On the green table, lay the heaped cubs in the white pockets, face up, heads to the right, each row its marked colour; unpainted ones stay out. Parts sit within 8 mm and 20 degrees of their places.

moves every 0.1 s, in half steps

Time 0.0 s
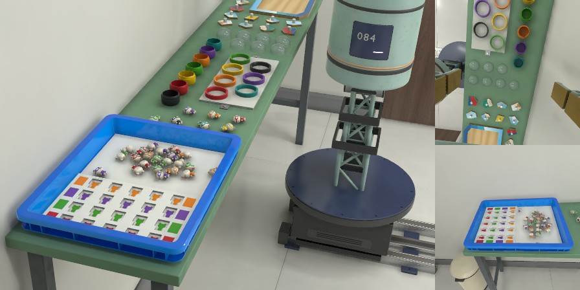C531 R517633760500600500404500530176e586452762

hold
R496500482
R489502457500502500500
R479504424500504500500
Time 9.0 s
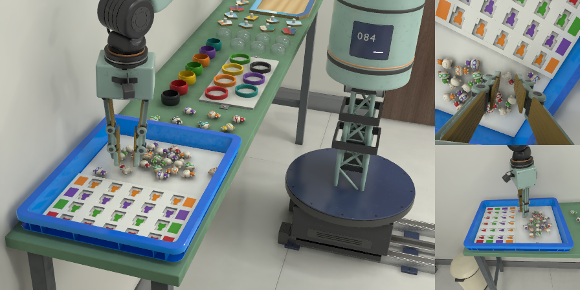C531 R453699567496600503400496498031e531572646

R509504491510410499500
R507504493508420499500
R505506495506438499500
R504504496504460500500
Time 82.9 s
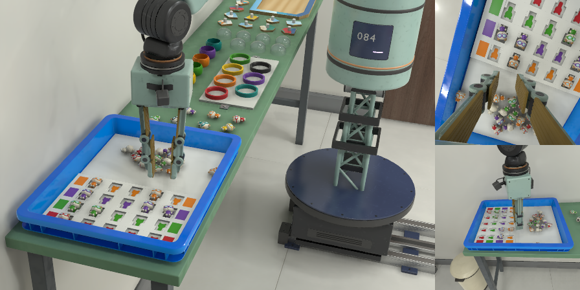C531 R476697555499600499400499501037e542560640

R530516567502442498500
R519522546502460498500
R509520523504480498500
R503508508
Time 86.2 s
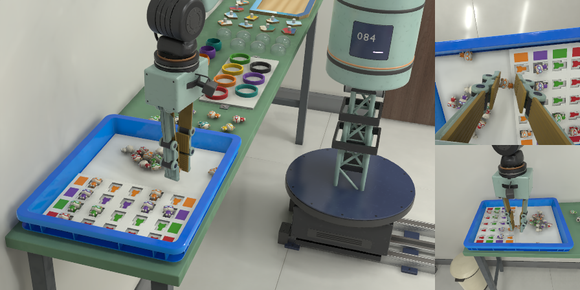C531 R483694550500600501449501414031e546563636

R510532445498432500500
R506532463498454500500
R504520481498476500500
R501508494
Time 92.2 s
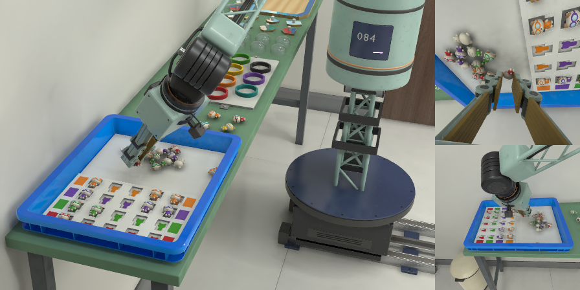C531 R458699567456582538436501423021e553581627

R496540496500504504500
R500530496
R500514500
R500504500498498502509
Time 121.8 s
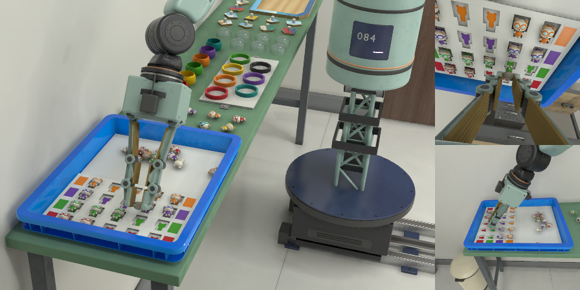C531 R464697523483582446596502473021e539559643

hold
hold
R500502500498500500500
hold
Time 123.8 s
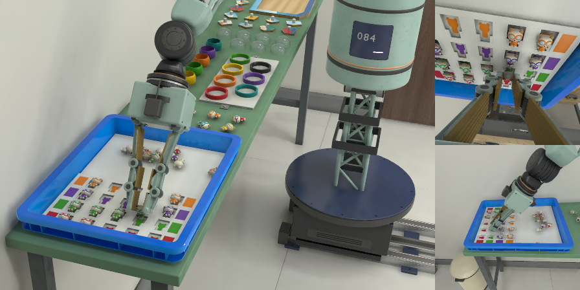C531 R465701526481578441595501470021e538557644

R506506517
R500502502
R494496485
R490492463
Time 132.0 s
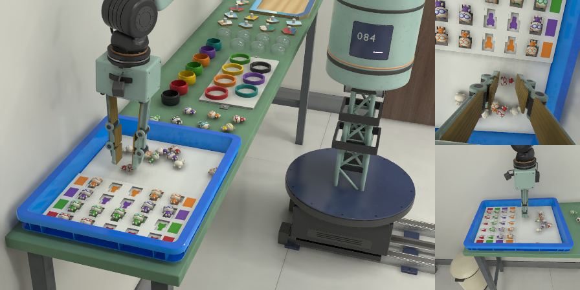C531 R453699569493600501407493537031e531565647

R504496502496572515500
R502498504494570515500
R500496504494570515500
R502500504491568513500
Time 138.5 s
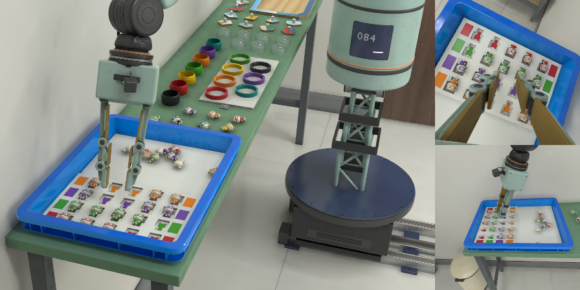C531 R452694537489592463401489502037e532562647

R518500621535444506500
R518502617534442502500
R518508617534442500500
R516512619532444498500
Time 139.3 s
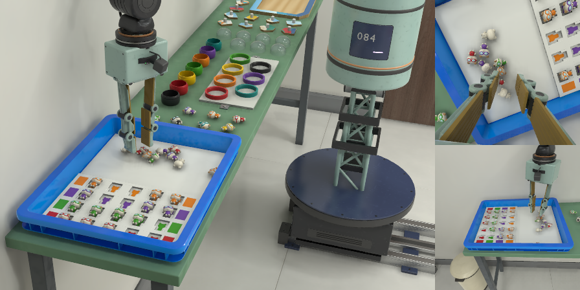C531 R459698585500600495429496430037e529547658

R504516532
R503508510506496497500
hold
R500502498
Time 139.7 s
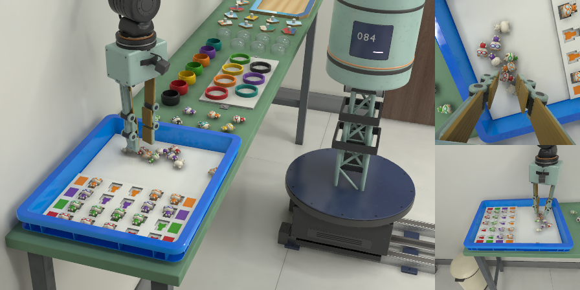C531 R459700589501600499432500426037e528548658

hold
hold
R500512500502502502500
R500522502502502504500
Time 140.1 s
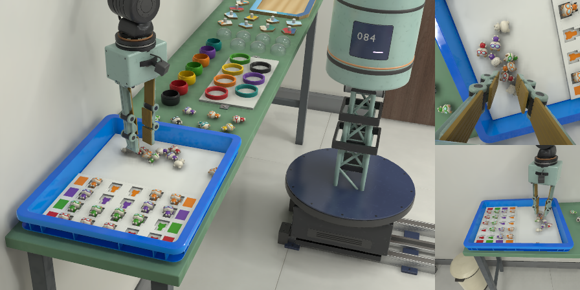C531 R459701589501600500432501427037e528549657

R500526502
R500520502
R500512500
R500506500500500500492
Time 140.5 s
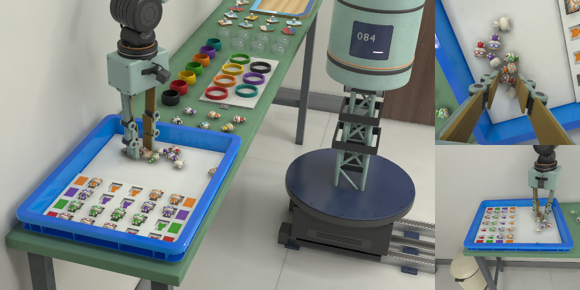C531 R459705590500600501432500427037e528552656

hold
hold
hold
R500496500
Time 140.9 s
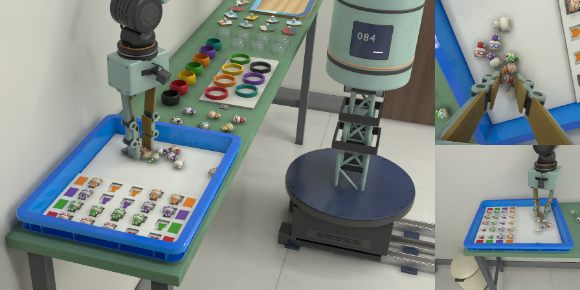C531 R459705590500600501432500427031e528552656

R500480500
R499462494
R493450475500488500500
R486456451500476500500
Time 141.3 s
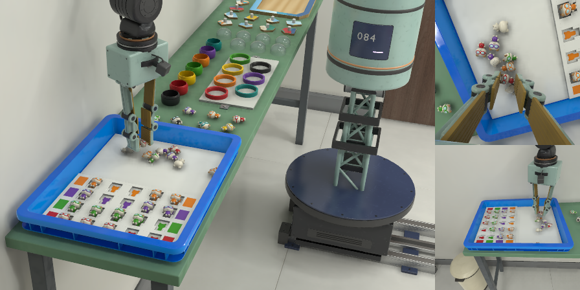C531 R459699588500600500434500425031e529549657

R480482430500466500500
R479512424500464500500
R486542445500474500500
R495552478
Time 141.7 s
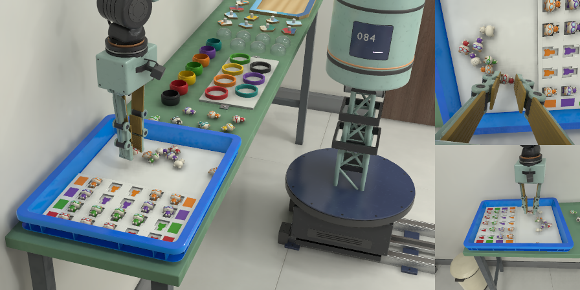C531 R455699575501600502452502412031e529563650

R498540498
R498526500
R500512500
R500504500498500500506
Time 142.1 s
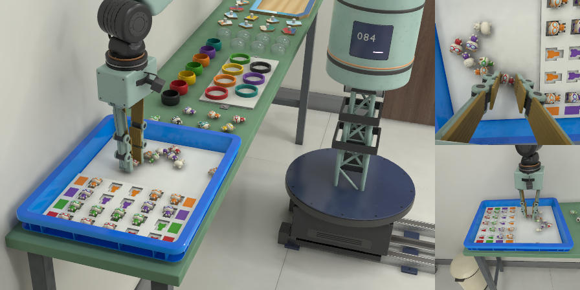C531 R455705575500600501452501412031e528567650

hold
hold
hold
R502498500
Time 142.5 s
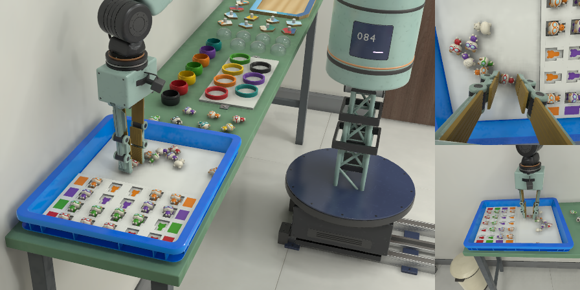C531 R455705574500600500452500412037e528567650

R500482500
R500466500500504502500
R500468500496530502500
R502484502491558505494
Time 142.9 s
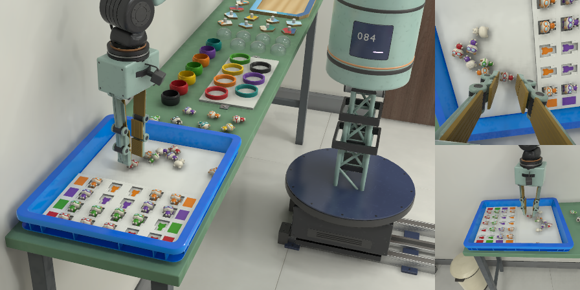C531 R455700574499600499446499416037e529562651

R500496504486576504500
R502496504484582504500
R502498502482586502500
R504500502480588500500
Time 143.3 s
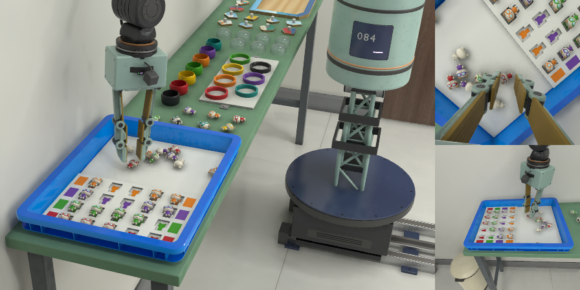C531 R455700575492599489406489468031e530551654

R502496502477588497500
R502498504477588495500
R500498504477586493500
R502498504477580491500
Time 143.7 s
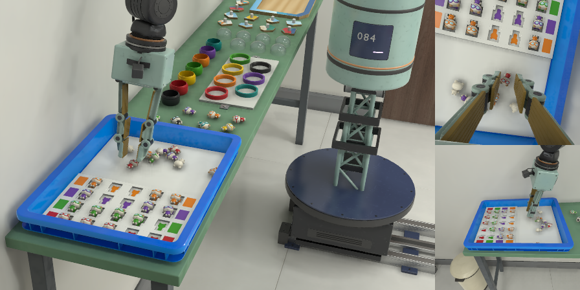C531 R456700576486597480405493531031e532543657

R500498502479562492500
R500498502485544494500
R500502502492524497500
R500502500
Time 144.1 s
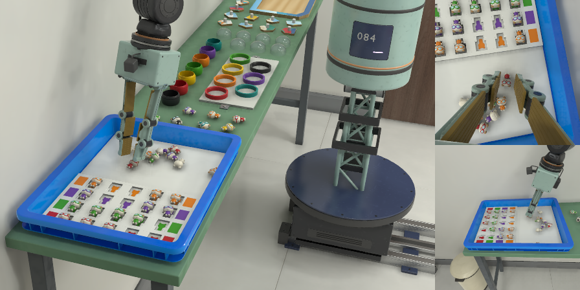C531 R456699576483595475417500556031e532539659

hold
hold
R498512496
R497522494500496500500
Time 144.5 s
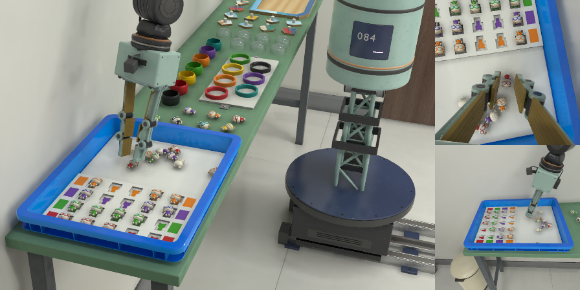C531 R456700576483595475417500556031e532540659

R497528492
R497522494500498500500
R498510496
R498504498500500500488
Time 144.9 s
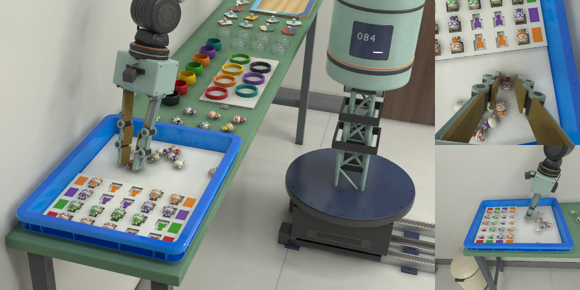C531 R455705574483595475416500555031e531544657

hold
hold
hold
R502498500
R500478500
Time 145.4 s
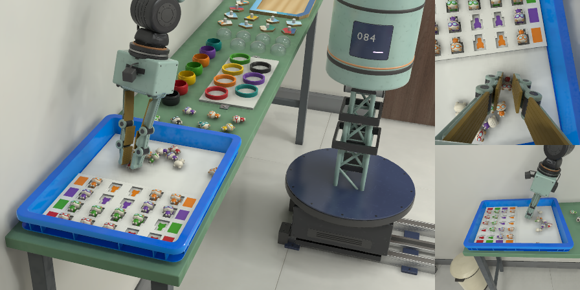C531 R455704574483595475416500555021e531544657

R501456494500498500500
R503446459498494500500
R506454417498490500500
R509474386498488500500
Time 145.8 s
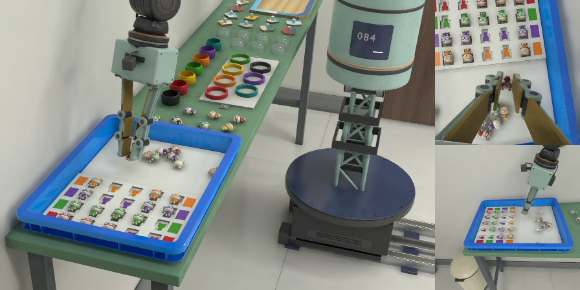C531 R455696569484595473415500552021e534542656

R511486374494486503500
R509496372492484503500
R511504370490482503500
R509508372489482505500
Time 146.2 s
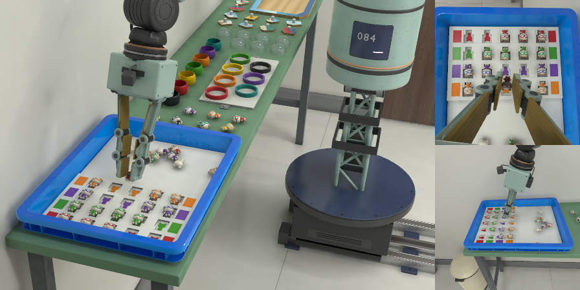C531 R458693541487594470409501542021e537557646

R510514376489482505500
R509520384489486505500
R508526394490488503500
R507526419490492503500
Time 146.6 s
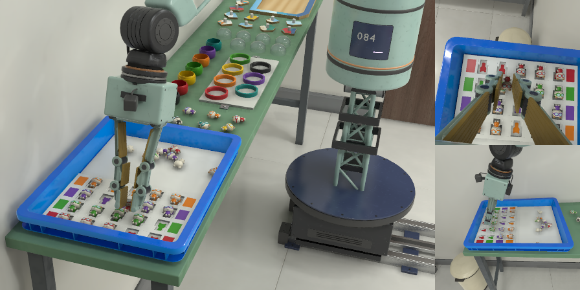C531 R460695520488593466406500533021e539582636

R502524445490494503500
R501514472
hold
hold
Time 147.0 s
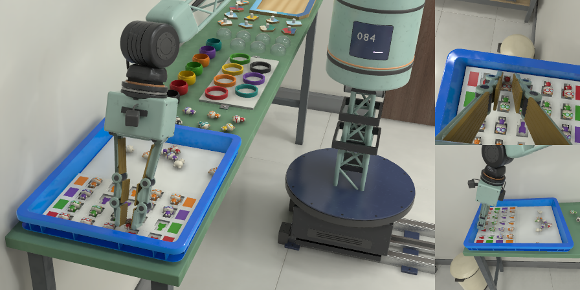C531 R461699511489592462404500530021e539593634

hold
hold
hold
R500512498
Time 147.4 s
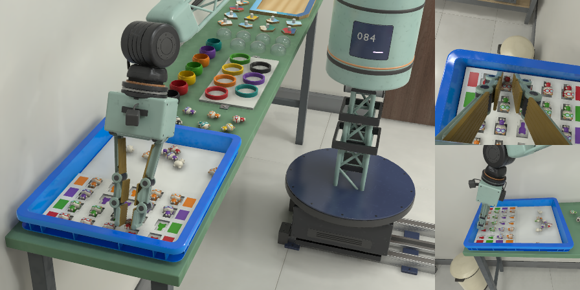C531 R461699511488592461404500530021e539591634

R500524496500502502500
R500530496
R500520498
hold
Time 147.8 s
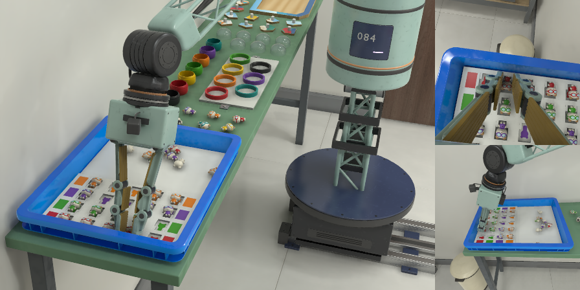C531 R461703510487591462405500530021e540595634

R500504500500500500512
R500502500
hold
hold
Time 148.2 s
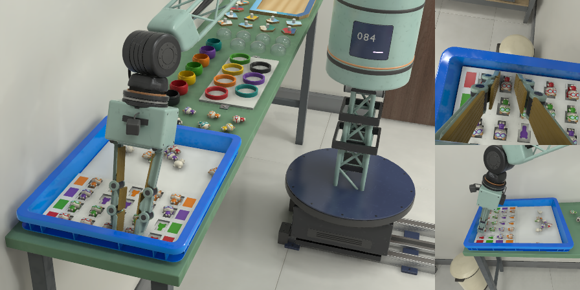C531 R460704510487591462405500530033e540595634

R502500500
R502482500500498500500
R501460506500496502500
R500452538507482505500
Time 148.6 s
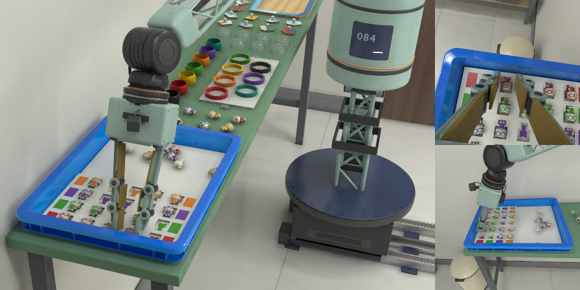C531 R460701511487591461404499529033e540591634

R501458574513468511507
R500474603520452512500
R502482617526440513500
R502492621530430513500
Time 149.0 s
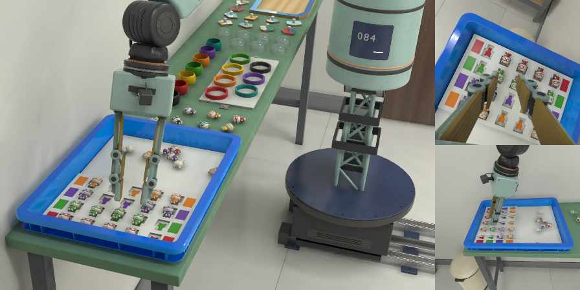C531 R461694526489593466401489504040e538568641

R504496618532426512500
R502498617531424510500
R499500615531424508500
R500506617529424505500
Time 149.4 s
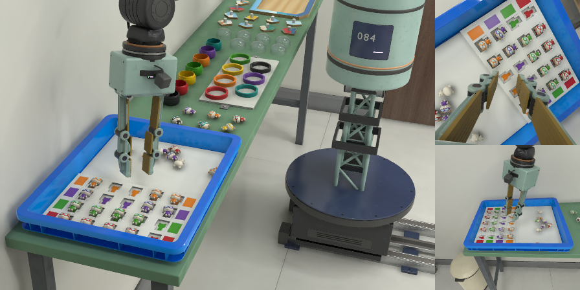C531 R461694553493598481418484445040e535555648

R502508617528424501500
R500516619526428499500
R501520613524436497500
R501524595520452498500
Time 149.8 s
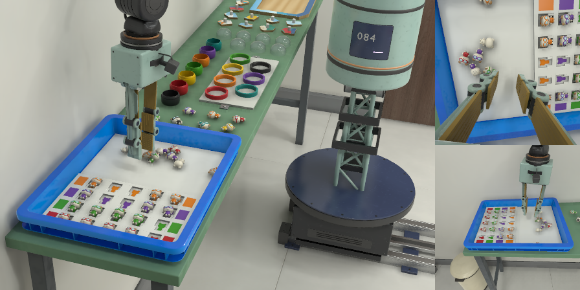C531 R461696574498600492451492413040e532548654

R500524568514468496500
R500516536510484497500
hold
hold
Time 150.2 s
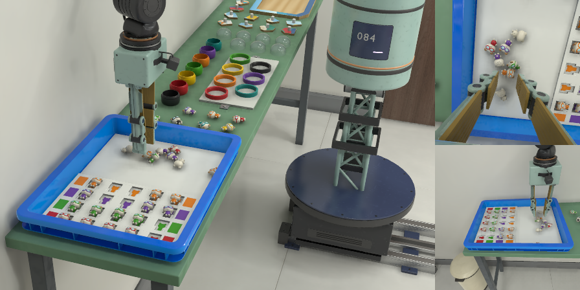C531 R461699586500600499470499405040e530548656

hold
hold
hold
R500514500
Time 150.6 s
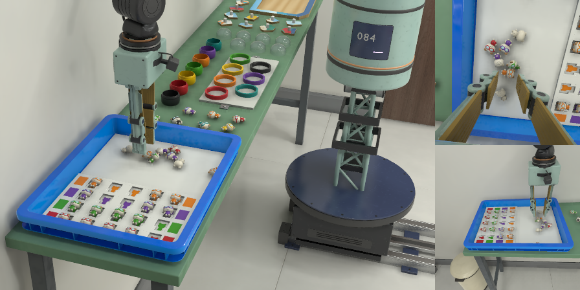C531 R461699586500600500469500405040e530549656

R500528500500498500500
R500534500
R500524500
R500510500
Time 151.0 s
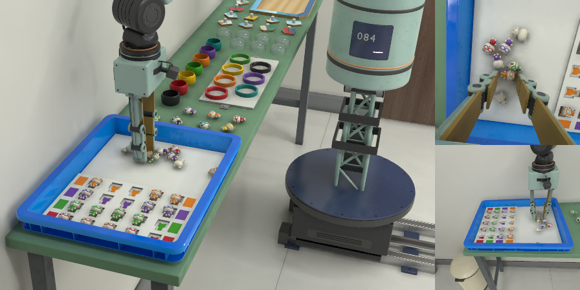C531 R461705586500600500470500404040e529553655

R500504500500500500487
hold
hold
hold
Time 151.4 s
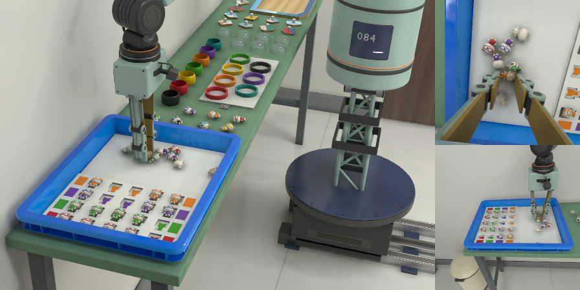C531 R461705586500600500470500404031e529553654

R500496500
R500480500
R500460498500504500500
R501448488500528500500
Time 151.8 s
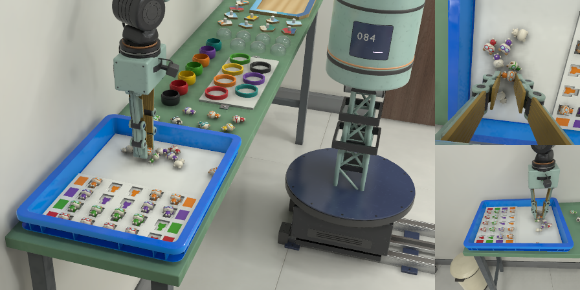C531 R461701586500600500469500405030e530550655

R501452476500554500500
R500468464502572500500
R499480460502580500500
R499492458500584500500
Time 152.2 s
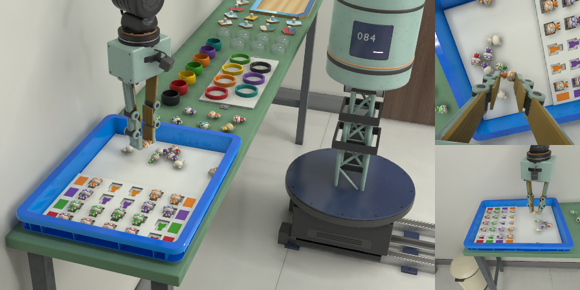C531 R461694580500600501430500429030e532550653

R500496462500584500500
R500498464500582500500
R500498464498582500500
R500500466498584502500
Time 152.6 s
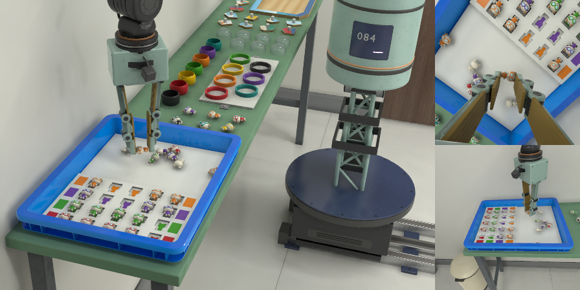C531 R461693573501600501404501474030e533556649

R500500466498584502500
R500502466500584500500
R500502466500584500500
R500506466498582500500
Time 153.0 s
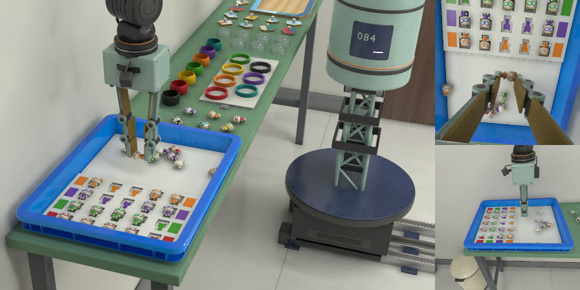C531 R461693565501600501409500541030e533563646

R500504466498584500500
R498506466498584500500
R500508464500584500500
R500510464500582502500
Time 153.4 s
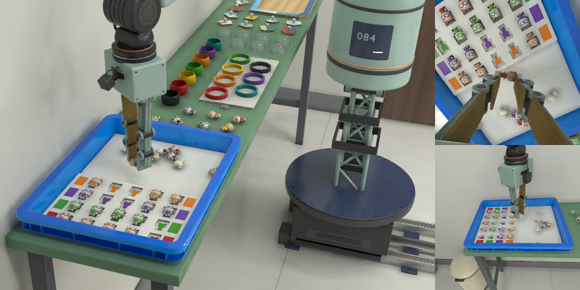C531 R461694559501600500442500581030e534573643

R500512462500582502500
R500516462498582500500
R499520460498582500500
R498524466498570500500
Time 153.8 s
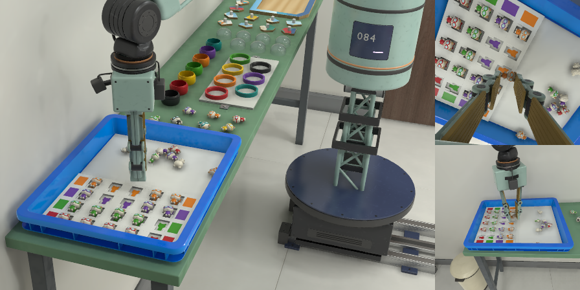C531 R461696550501600500505500600030e535588639

R499526474498552502500
R498518486498530502500
R499506494498512500500
hold
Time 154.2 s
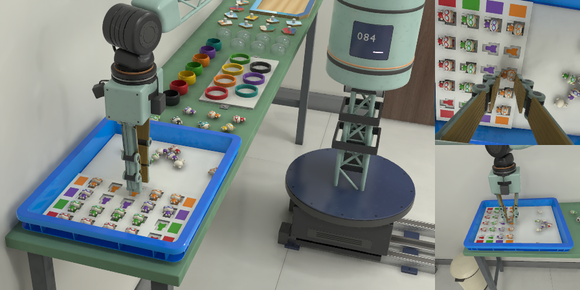C531 R461700547500600500530500595030e535597637

hold
R502512500
R502524500
R500528500
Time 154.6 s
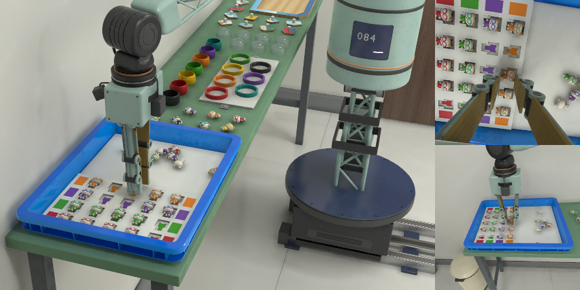C531 R462702547500600500530500595030e535598637

R498518498
R500508500
R500504500500500500507
hold
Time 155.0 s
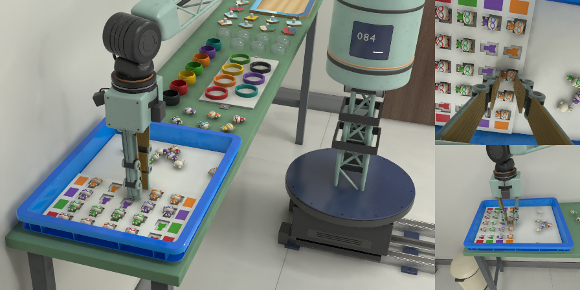C531 R462704547500600500530500596030e535600637

hold
hold
R500500500
R500484500
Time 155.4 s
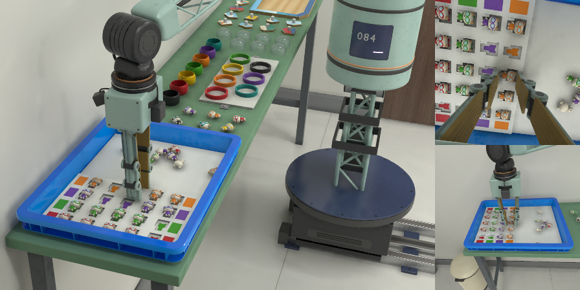C531 R461705547500600500530500595037e535600637

R500466502500498500500
R502454514500488500500
R503460530500476500494
R506470550500462500500
